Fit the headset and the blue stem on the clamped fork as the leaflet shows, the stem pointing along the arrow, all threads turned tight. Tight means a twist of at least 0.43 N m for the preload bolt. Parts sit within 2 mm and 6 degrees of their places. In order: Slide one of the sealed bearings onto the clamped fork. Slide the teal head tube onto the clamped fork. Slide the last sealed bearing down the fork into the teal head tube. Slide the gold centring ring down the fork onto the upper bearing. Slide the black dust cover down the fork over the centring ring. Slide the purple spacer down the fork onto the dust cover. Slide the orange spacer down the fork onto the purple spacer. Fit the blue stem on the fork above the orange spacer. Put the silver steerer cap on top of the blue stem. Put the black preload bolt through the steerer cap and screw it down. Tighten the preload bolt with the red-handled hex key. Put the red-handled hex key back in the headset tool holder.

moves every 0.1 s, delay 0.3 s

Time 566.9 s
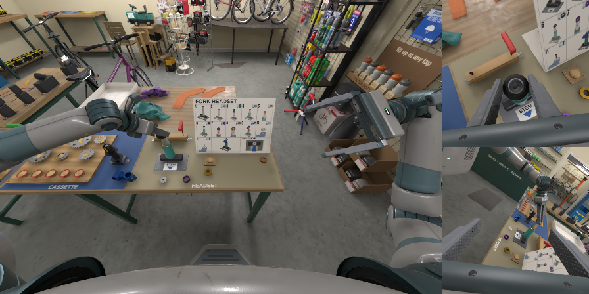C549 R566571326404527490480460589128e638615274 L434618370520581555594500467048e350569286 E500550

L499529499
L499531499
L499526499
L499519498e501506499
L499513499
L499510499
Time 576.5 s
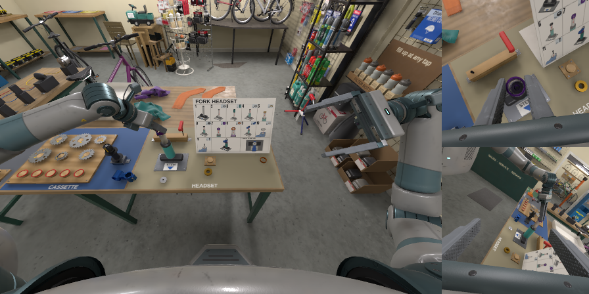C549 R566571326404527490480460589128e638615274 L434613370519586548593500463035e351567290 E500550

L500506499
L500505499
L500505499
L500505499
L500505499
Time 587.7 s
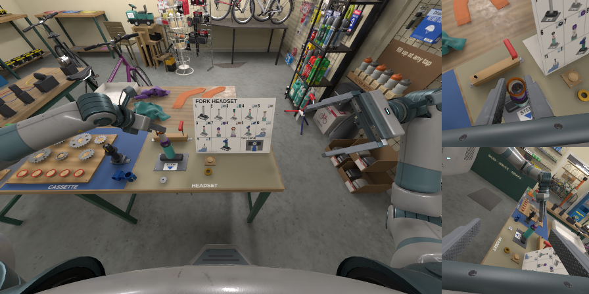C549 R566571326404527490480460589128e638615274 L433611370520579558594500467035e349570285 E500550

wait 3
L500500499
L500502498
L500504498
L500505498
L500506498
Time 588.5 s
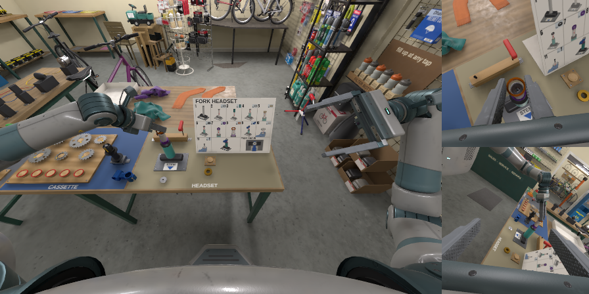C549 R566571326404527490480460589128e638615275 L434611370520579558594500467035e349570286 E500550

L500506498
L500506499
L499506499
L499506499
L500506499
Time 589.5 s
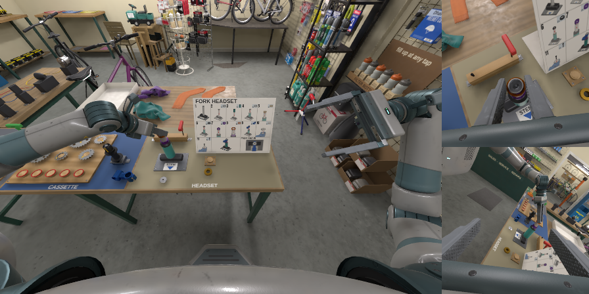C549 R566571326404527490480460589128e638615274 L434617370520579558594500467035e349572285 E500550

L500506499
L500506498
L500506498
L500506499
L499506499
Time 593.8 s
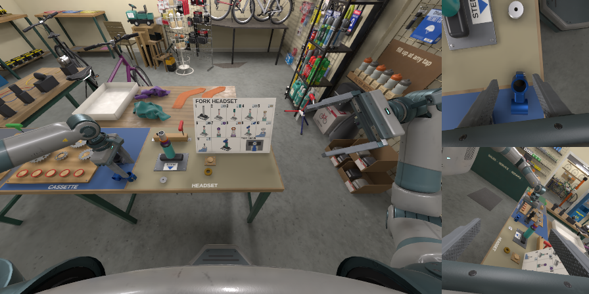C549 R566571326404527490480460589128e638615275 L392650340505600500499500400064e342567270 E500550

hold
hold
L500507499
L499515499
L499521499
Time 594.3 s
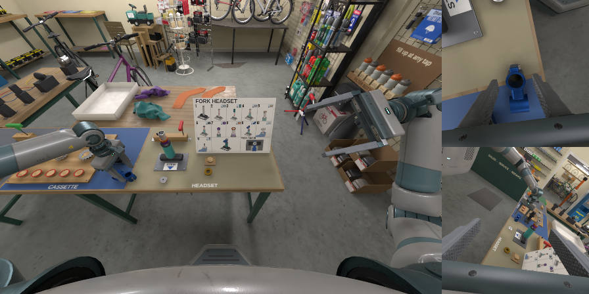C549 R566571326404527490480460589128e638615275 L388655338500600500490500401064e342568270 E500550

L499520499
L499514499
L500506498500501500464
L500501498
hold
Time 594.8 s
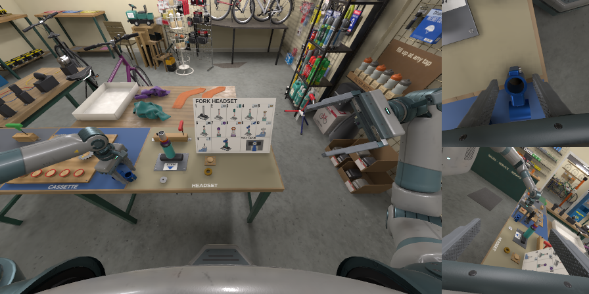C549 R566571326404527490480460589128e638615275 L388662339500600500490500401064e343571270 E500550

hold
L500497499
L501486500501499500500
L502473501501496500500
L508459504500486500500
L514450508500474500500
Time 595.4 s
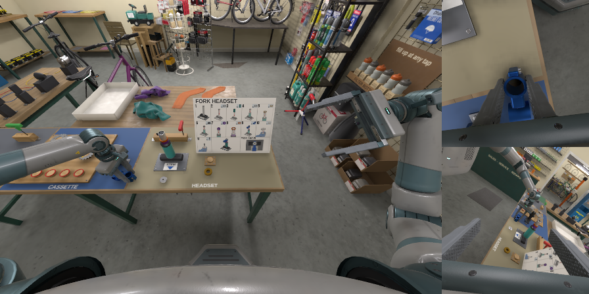C549 R566571326404527490480460589128e638615275 L388663338500600500489500401038e343571270 E500550

L521446513500466500500
L525447516500462500500
L528449517499461500500e512494530
L530451518499461500500e516493536
L532452519500461500500e518491538
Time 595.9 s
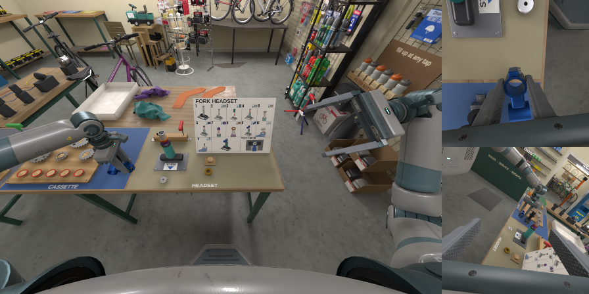C549 R566571326404527490480460589128e638615275 L393644342500600501521501402038e343568272 E500550

L533454520500461501500
L535456521500460500500
L536458522500460500500
L538461524500460500500
L541466525500461500500e532485544
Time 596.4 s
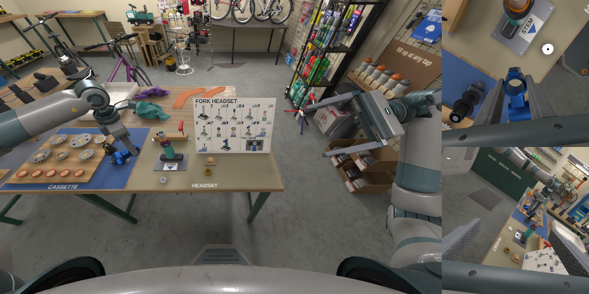C549 R566571326404527490480460589128e638615275 L407624351499600500573500431038e349564286 E500550

L543474526500462500500e534481543
L542483526500465500500
L536494522501475500500
L527502517501486500500
L516504509501494500500
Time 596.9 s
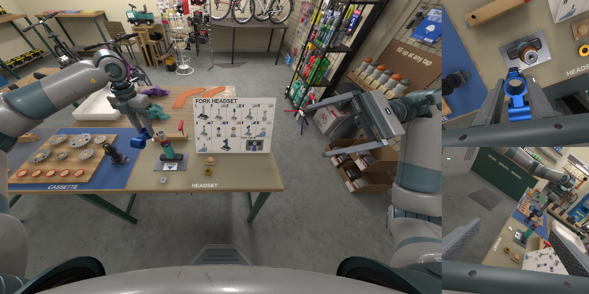C549 R566571325404527490480460589128e638615274 L424609362500600499599500484038e361559305 E500550

hold
hold
hold
hold
hold
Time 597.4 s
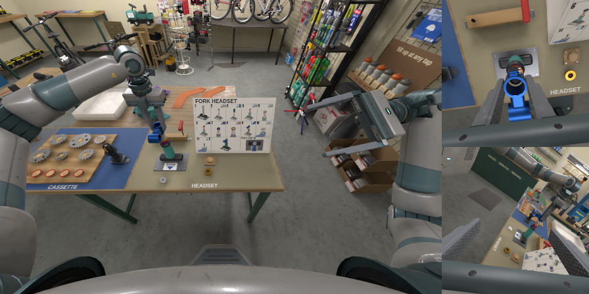C549 R566571325404527490480460589128e638615274 L433609368500600500600500502038e370558314 E500550

hold
L499500499
L499502499
L499504499
L500505499
L500506499
L500506498
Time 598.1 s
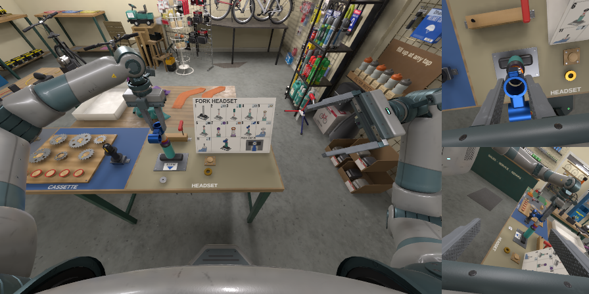C549 R566571325404527490480460589128e638615274 L433610368500600500600500502038e370558314 E500550

L500506498
L499507499
L499506499
L499506499
L499506499
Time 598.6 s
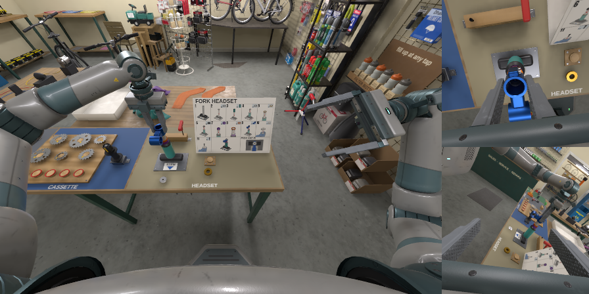C549 R566571325404527490480460589128e638615274 L433613368500600500600500502038e370560314 E500550

L500506499
L500506499
L500506499
L499505499
L499505499
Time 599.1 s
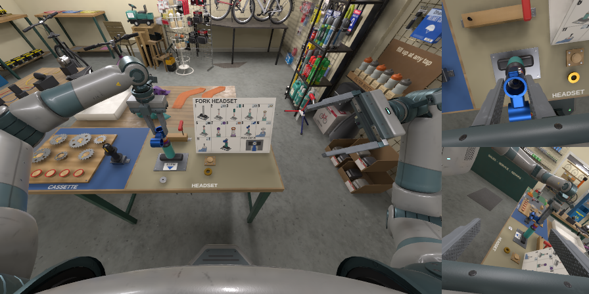C549 R566571325404527490480460589128e638615274 L433616368500600500600500502038e370561313 E500550

L499506499
L499506499
L499506499
L500506499
L500505499
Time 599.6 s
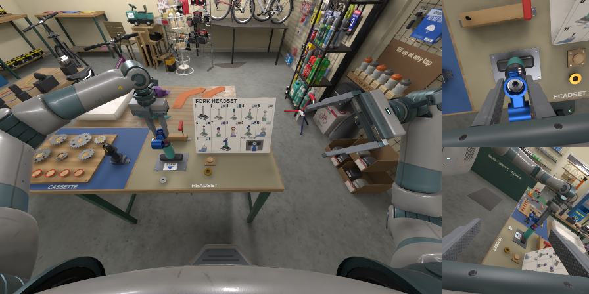C549 R566571325404527490480460589128e638615274 L433619368500600500600500502038e369563313 E500550

hold
hold
hold
L499499500
hold
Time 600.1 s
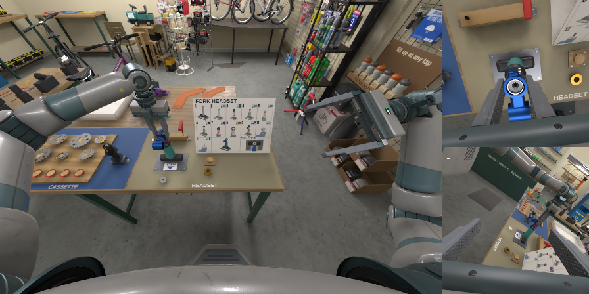C549 R566571326404527491480460589128e638615275 L433621368500600500600500502038e369564313 E500550

hold
hold
L499499499
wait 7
L499499499500500500515
hold
hold
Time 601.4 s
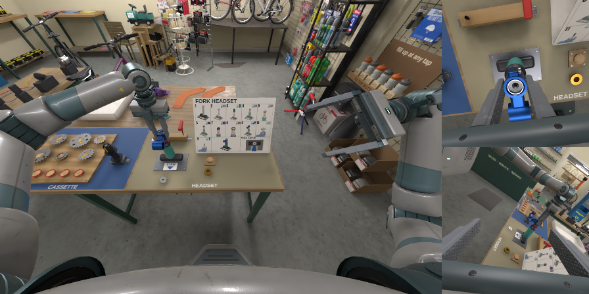C549 R566571325404527490480460589128e638615274 L433621368500600500600500502038e369564313 E500550

hold
L500498498
L500490498
L500481497500501500500
L496474487503505500500
L491473474506510499500
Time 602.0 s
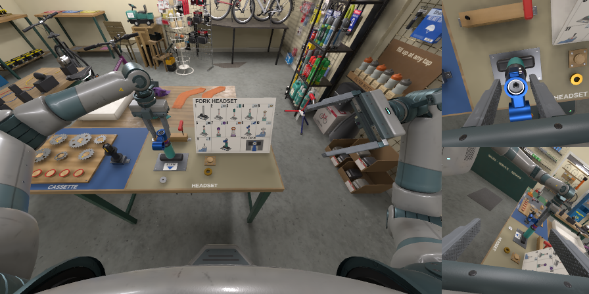C549 R566571325404527490480460589128e638615274 L433620368500600500600500502053e369564313 E500550

L486478458509515499500
L483485448511518498507
L483498444512520498500
L485511445511520497500
L491530454511520496500
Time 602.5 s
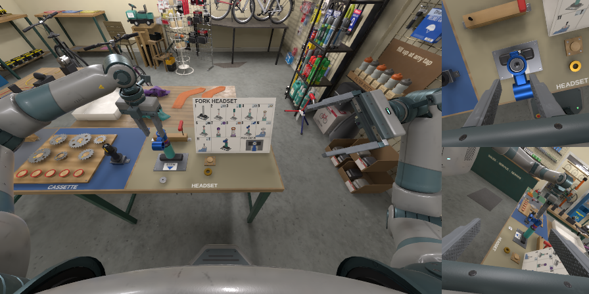C549 R566571325404527490480460589128e638615274 L430611358501600508599500489054e363560307 E500550

L496545466511520495500
L501557478510520495500
L504561486510520494500e484516459
L506562492510521493500e488514465
L507562496511521493500e492515471
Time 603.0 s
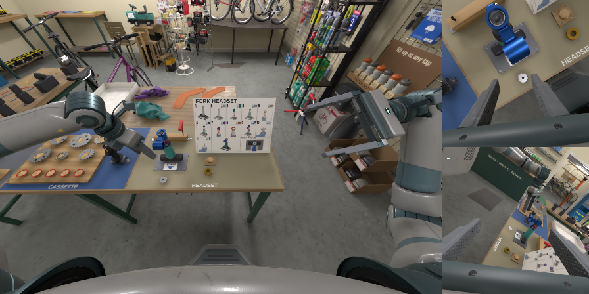C549 R566570326404527490480460589128e638615275 L426621339511596525592500460060e346563283 E500550

L508561500510520492500e496517479
L509559501509518492500e499518486
L506550502507513494500e502516494
L505538502504508496500
L503522501
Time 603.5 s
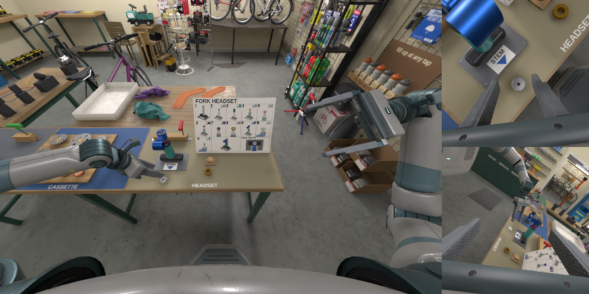C549 R566570326404527490480460589128e638615275 L429649337529590532575500433060e342570268 E500550

hold
hold
L500500499
hold
hold
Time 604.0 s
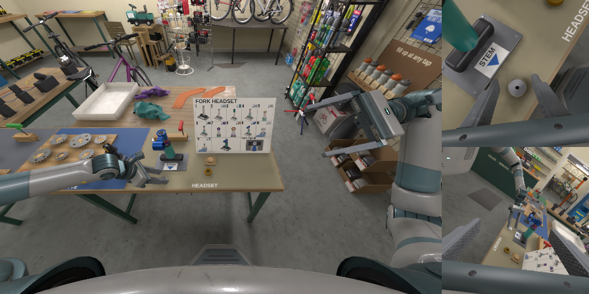C549 R566571326404527490480460589128e638615275 L430662338537587533568500426060e342575266 E500550

hold
L501504499501500500500
L501509498
L501509498
hold
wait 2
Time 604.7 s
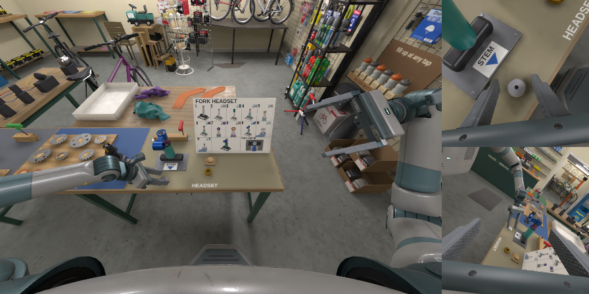C549 R566571326404527490480460589128e638615275 L431664338537587534568500426060e343576266 E500550

L500499499500500500463
hold
hold
hold
hold
hold
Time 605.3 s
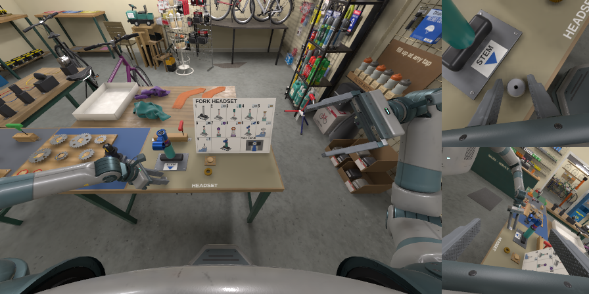C549 R566571326404527490480460589128e638615275 L431665338537587534568500426035e343577266 E500550

L500492499
L500480499500499500500
L500464500500497500500
L500450500500495500500
L500441500500494500500
L500438500500494500500
L500437500500494500500
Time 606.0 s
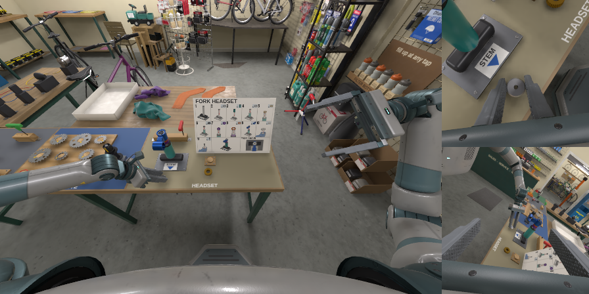C549 R566571326404527490480460589128e638615275 L431659338536587534569500427035e342575265 E500550

L500436501500494500500
L500436502500494500500e497478504
L500436502500494500500
L501441508500493500500
L502449517500494500500
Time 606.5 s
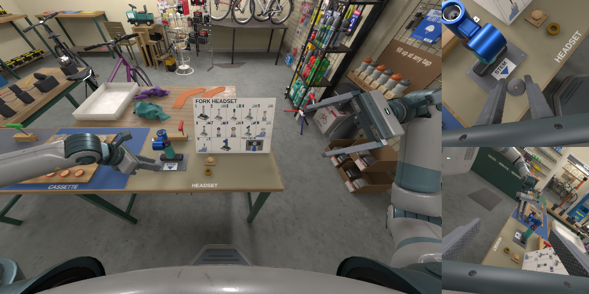C549 R566571326404527490480460589128e638615275 L430632338532587538575500434035e340566264 E500550

L504463531500494500500
L507479546500494500500
L508493555500493500500
L508504558501493500500
L507508551e520509536
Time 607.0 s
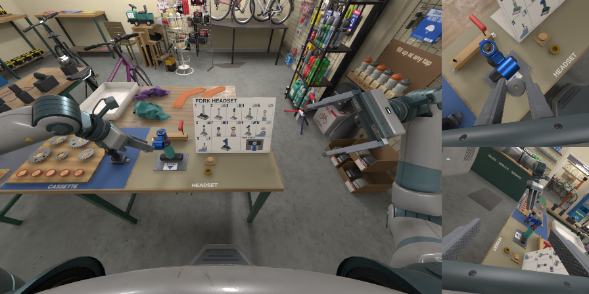C549 R566570326404527491480460589128e638614275 L431608345529587541581500442035e341559271 E500550

L506509539501497500500
L504507525
L502504512501499500500
hold
hold
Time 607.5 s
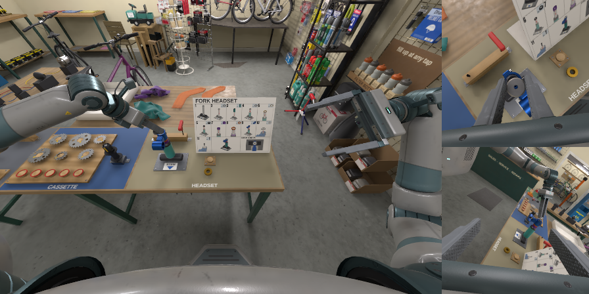C549 R566570326404527490480460589128e638614274 L434608367526587542586500448035e349562288 E500550

hold
hold
L500501498
L499503497
L499505497
L499506498
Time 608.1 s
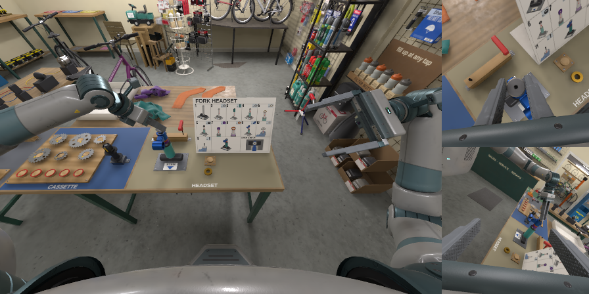C549 R566570326404527490480460589128e638614275 L434610371525587543586500449035e351563290 E500550

L500506499
L500505499
L500505499
L500505499
hold
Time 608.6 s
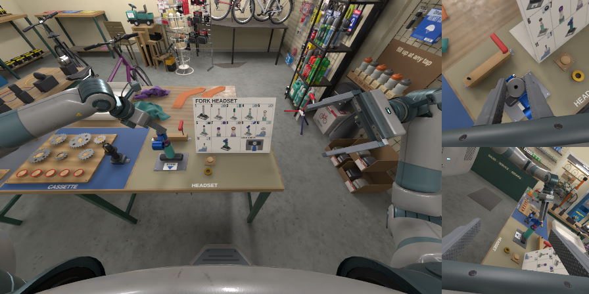C549 R566570326404527490480460589128e638614275 L434612370525587543586500449035e351564289 E500550

hold
hold
L499500499500500500500
hold
hold
hold
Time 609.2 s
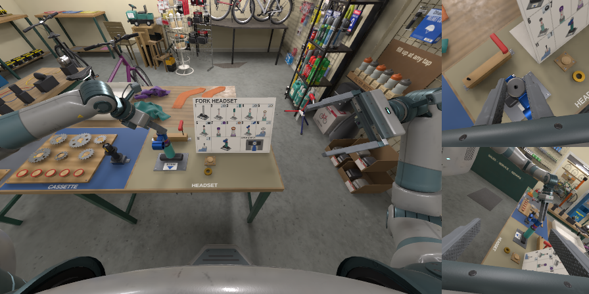C549 R566570326404527490480460589128e638614275 L434613370525586544586500449035e350565289 E500550

hold
hold
L500500498500500500514
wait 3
L499495500
L497484503
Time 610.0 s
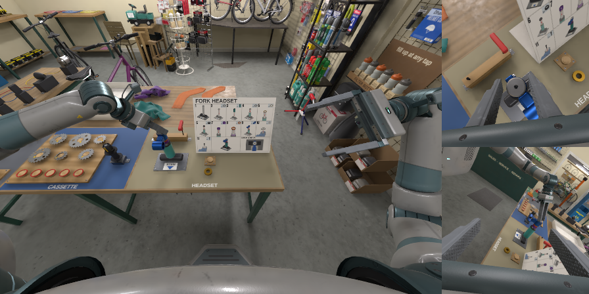C549 R566570326404527490480460589128e638614275 L434613370525586544586500449049e350565289 E500550

L493476509498497501500
L483479520495491502500
L474490531491485504500
L467506540489480505500
L465518543487477505481
